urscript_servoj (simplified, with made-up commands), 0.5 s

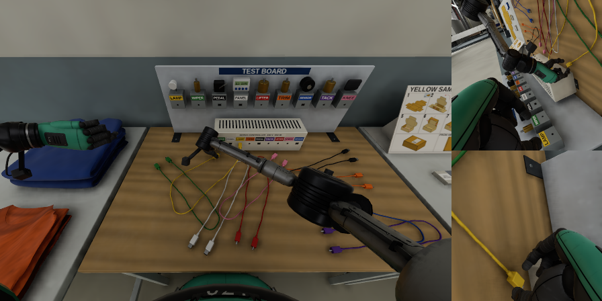R joints 57 -1 -69 56 15 -61 18, 597 54 34, 18 -39 -90, 82 57 -8, 14, tips 15 26 124, 16 67 126, 6 44 74, -10 41 66, -21 39 59. L joints -1 53 20 98 116 -72 -143, 490 361 249, 88 -29 -38, 34 94 6, 15, tips 15 -25 124, 15 -67 125, 6 -44 74, -10 -40 66, -21 -39 60. Torso joints 313. Base. Head 0 43. Camera 108 0 569, 69 0 -73, 0 -100 0
right: servoj([0.9979, -0.0261, -1.2086, 0.9783, 0.2671, -1.0732, 0.3153])
right: rq_move(217)
right: set_thumb([0.015, 0.026, 0.124])
right: set_index([0.016, 0.067, 0.126])
right: set_middle([0.006, 0.044, 0.074])
right: set_ring([-0.010, 0.041, 0.066])
right: set_little([-0.021, 0.039, 0.059])
left: servoj([-0.0148, 0.9285, 0.3451, 1.7171, 2.0253, -1.2498, -2.5010])
left: rq_move(215)
left: set_thumb([0.015, -0.025, 0.124])
left: set_index([0.015, -0.067, 0.125])
left: set_middle([0.006, -0.044, 0.074])
left: set_ring([-0.010, -0.040, 0.066])
left: set_little([-0.021, -0.039, 0.060])
set_torso([0.313])
set_base([0.000, 0.000, 0.0000])
set_head([-0.0004, 0.7520])

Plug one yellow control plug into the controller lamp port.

right: servoj([0.9951, -0.0342, -1.2336, 0.9200, 0.2734, -1.0136, 0.3178])
right: set_index([0.015, 0.068, 0.126])
right: set_little([-0.022, 0.039, 0.059])
left: servoj([-0.0146, 0.9282, 0.3442, 1.7163, 2.0250, -1.2498, -2.5020])
left: set_thumb([0.015, -0.026, 0.124])
left: set_index([0.015, -0.068, 0.125])
left: set_middle([0.006, -0.044, 0.073])
set_base([0.000, 0.000, -0.0002])
